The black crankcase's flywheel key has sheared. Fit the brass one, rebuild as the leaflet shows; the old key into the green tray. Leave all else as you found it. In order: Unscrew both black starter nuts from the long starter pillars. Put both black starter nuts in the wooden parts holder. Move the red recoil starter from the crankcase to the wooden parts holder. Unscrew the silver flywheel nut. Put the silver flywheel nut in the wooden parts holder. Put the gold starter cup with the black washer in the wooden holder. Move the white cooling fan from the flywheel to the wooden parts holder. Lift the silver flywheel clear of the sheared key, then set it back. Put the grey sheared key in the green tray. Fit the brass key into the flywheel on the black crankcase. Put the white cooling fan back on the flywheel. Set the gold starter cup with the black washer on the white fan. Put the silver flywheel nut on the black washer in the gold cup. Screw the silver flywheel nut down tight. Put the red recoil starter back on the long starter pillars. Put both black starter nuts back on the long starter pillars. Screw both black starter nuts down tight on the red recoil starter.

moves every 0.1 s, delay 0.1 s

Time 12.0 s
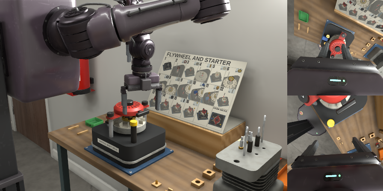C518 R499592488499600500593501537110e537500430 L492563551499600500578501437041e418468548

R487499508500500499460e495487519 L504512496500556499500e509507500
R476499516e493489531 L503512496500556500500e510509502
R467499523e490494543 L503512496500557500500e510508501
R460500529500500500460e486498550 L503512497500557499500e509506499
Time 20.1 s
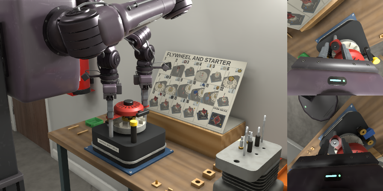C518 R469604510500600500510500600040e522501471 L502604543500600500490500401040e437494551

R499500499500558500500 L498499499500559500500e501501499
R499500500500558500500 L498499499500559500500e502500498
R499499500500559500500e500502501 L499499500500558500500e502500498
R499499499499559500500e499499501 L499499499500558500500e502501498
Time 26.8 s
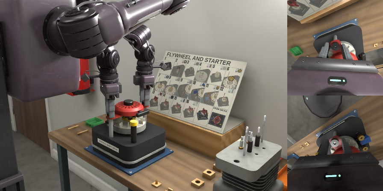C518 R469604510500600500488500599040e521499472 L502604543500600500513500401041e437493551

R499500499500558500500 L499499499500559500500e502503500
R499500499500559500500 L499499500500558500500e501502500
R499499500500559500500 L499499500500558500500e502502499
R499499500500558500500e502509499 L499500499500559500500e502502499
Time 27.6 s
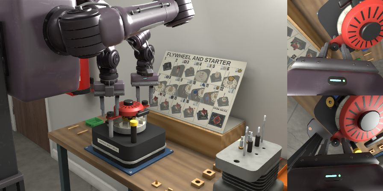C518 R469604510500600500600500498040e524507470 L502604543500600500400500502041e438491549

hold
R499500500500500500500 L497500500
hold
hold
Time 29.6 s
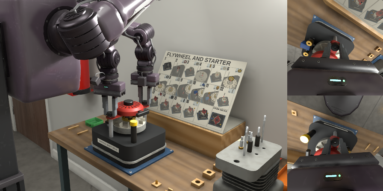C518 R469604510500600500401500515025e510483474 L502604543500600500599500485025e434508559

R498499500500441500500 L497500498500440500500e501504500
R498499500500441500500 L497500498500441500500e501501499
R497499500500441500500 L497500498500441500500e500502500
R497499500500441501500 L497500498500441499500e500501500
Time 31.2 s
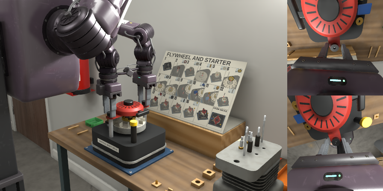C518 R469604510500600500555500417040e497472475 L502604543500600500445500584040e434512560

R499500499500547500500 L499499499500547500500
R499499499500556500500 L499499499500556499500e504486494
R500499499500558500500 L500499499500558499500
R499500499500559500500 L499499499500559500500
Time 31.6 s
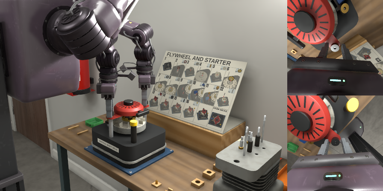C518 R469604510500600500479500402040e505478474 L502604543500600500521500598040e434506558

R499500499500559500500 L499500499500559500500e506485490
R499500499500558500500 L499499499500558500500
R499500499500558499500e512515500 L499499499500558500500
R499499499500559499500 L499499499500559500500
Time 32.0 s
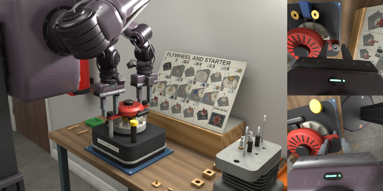C518 R469604510500600500410500455040e512485473 L502604543500600499590501544040e436498554

R499499499500559500500e511514498 L499499499500559499500
R499500500500558500500 L499499499500558499500
R499500500500558500500 L499499499501558500500e504496494
R499500499500559500500 L499499500501558500500e502502499
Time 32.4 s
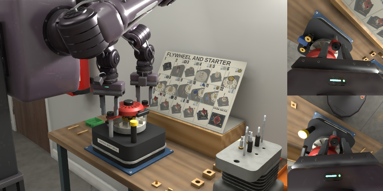C518 R469604510500600500409500542040e517491473 L502604543500600500590500457040e437493551

R499500499500559500500 L499500500500558500500e502503499
R499500499500558500500 L499500500500559500500e502503499
R499499500500558499500 L499499499500559500500e502502499
R499499500500559499500 L499499499500558500500e502502499
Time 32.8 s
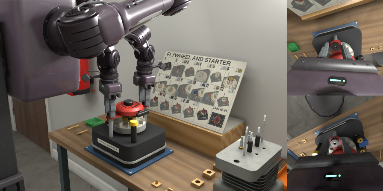C518 R469604510500600500476500597040e520498472 L502604543500600500523500403040e437493551

R499500499500559500500 L499500499500558500500e502504500
R499500499500559500500 L499500499500559500500e501503500
R499500499500558500500 L499499499500559500500e502502499
R499500499500558500500e504511499 L499499499500559500500e502502499
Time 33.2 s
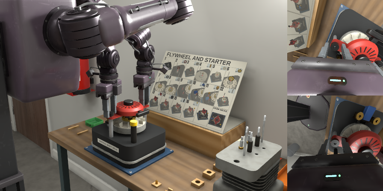C518 R469604510500600500561500579040e523505471 L502604543500600500439500421040e437493551

R499500499500559500500e500500500 L499499499500558500500e502502499
R499499500500559500500 L498500500500558500500e502501498
R499499500500554500474 L498500500500555500474
R499500499500534500500 L499499499500534500500
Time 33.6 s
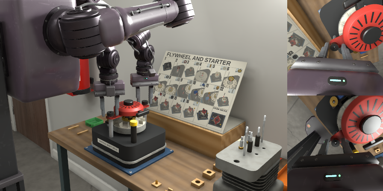C518 R469604510500600500600500504040e524507470 L502604543500600500400500496040e437492550

L500499499500511500500
hold
R499499500
L497499500500500500500
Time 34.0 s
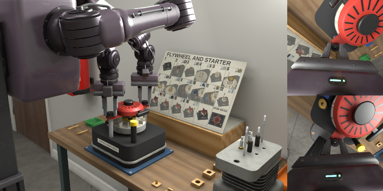C518 R469604510500600500600500494025e524508470 L502604543500600500400500506025e438491549

R498499500500500500500
hold
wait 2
R498499500500475500500e498491501 L498499500500475500500e498516511
R498499500500450500500 L497499500500450500500
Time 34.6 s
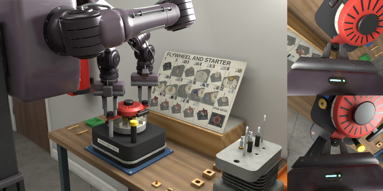C518 R469604510500600500600500509025e524506471 L502604543500600500400500492025e437493551

R498499500500442500500 L497499500500441500500
R498499500500442500500e496486501 L497499500500441500500
R498499500500441500500 L497499500500440500500
R498499500500441500500e493485502 L497499500500440500500
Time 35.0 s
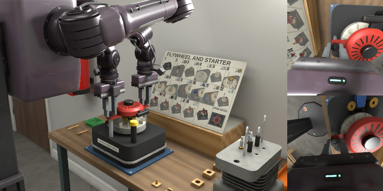C518 R469604510500600500556500583025e521500471 L502604543500600501444500417025e436501556

R498499500500442500500 L496499499499440500500
R498499500500442500500 L496499499499441500500e499515505
R498499500500441500500 L496499499500441500500e500513503
R498499500500441500500 L496499499500440500500e499512503
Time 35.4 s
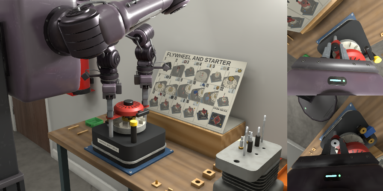C518 R469604510500600500470500595025e518494472 L502604543500600500529500404025e434508559

R498499500500441500500e490485502 L496499499499440500500e500506501
R498499500500442500500 L496499499500441500500e501504500
R498499500500442500500 L496499498500440500500e502503499
R498499500500441500500 L496499498499440500500e501500499
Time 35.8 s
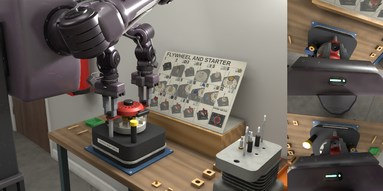C518 R469604510500600500407500536025e513487473 L502604543500600500593500463025e434509559

R498499500500441500500 L497499498499441500500e501501499
R498499500500441500500 L497499498499441500500e501501499
R498499500500442500500 L497499498500440500500e500501500
R498499500500442500500 L497499498500440500500e501504500
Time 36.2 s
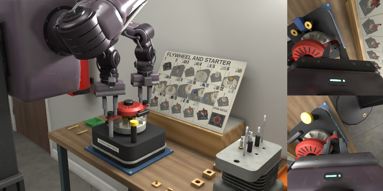C518 R469604510500600500414500450025e507480474 L502604543500600500587500550025e434509559

R498499500500441500500 L497499498500441499500e501503500
R498499500500441500500 L498499498500441499500e501500499
R498499500500441500500 L498499499500440500500e501501499
R498499500500441500500 L498499499500440500500e501500499
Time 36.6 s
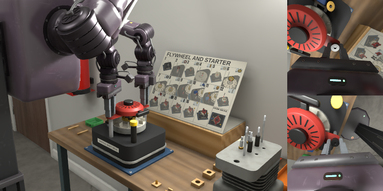C518 R469604510500600500486500401025e499474475 L502604543500600500515500599025e434509559

R498499500500442500500e493496501 L498499499500441500500e501503500
R498498500500446500515 L498499499500445500515
R498499500500466500500 L498499499500466500500
R498499500500488500500 L498499499500488500500
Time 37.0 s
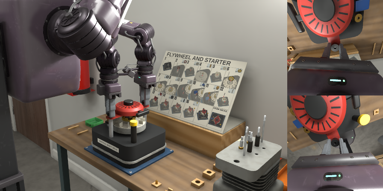C518 R469604510500600500556500417025e495471475 L502604543500600500444500583025e433512560

hold
hold
R499499499
R499499499500505500500 L499499500500505500500
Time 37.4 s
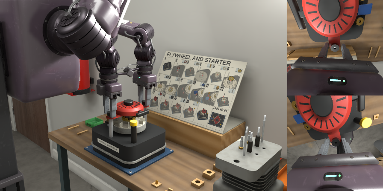C518 R469604510500600500557500418040e495471475 L502604543500600500443500582040e434512560

R500499499500525500500 L499500500500525500500
R500500499500547500500 L499500499500547500500e503486495
R500500499500557500500 L500499498500557499500
R499499499500558500500 L500498499500558499500
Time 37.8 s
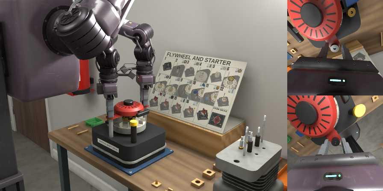C518 R469604510500600500501500400040e502475475 L502604543500600500499500600040e434507559

R499499499500558500500 L499499499500558500500
R499500499500559499500e515514499 L499499499501559500500e506484490
R500500499500559499500 L499499499501559500500
R499499499500559500500 L499499499500559500500
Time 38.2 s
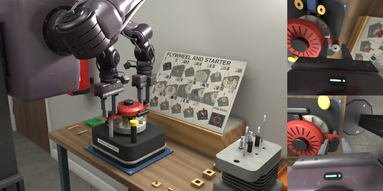C518 R469604510500600500423500437040e509482474 L502604543500600500578500563040e435500555

R499500499500559500500e514515498 L499499500500558500500e505485489
R499500499500558500500 L500499500500558500500
R499499499500558500500 L499499499500558500500
R499499500500559499500e511515499 L499499499500559500500e502497496
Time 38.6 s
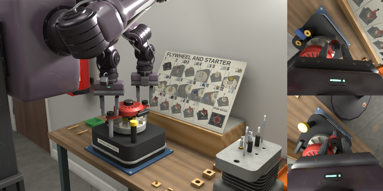C518 R469604510499600500402499521040e515489472 L502604543500600500598500479040e437493551

R499500500500558499500 L499499499500559500500e501502500
R499500500500558500500 L499499500500558500500e501502500
R499500499500559500500 L498499500500558500500e501501499
R499499499500559500500 L499499499500558500500e501501499
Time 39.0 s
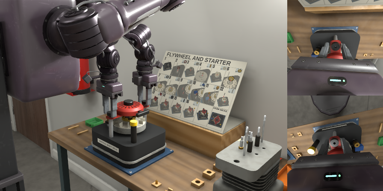C518 R469604510500600500455500590040e519495472 L502604543499600500545500411040e437493551

R499499499500558500500 L499499499500559500500e501502500
R499500499500558500500 L499499499500559500500e501502500
R499500499500559500500 L499500500500558500500e501503500
R499500500500559500500 L499500500500558500500e501503500
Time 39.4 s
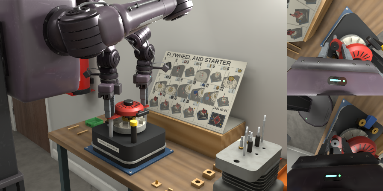C518 R469604510500600500542500591040e522502471 L502604543500600500458500409040e437493551

R499499499499558500500 L499499499500559500500e502500498
R499499499499558500500e501504500 L499499499500559500500e502499497
R499500499500559499500e499499501 L499499499500558500500e502500498
R499499500500555499474 L499499499500554500474
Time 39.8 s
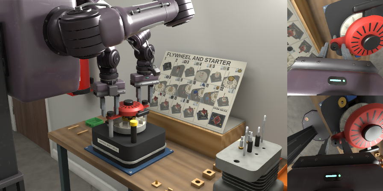C518 R469604510500600500597500523040e523504471 L502604543500600500403500476040e437492550

R499499500500534500500 L499499499500534500500
L499499499500512500500
hold
R499500499500500500500 L498499500
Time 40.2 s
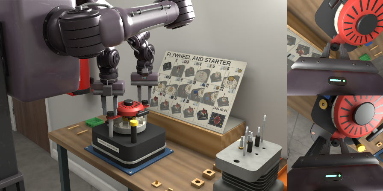C518 R469604510500600500600500494026e524506471 L502604543500600500400500507026e438490548

hold
hold
hold
R498500499500475500500e498492501 L498499500500474500500e498518512
R498500499500450500500 L497499500500449500500
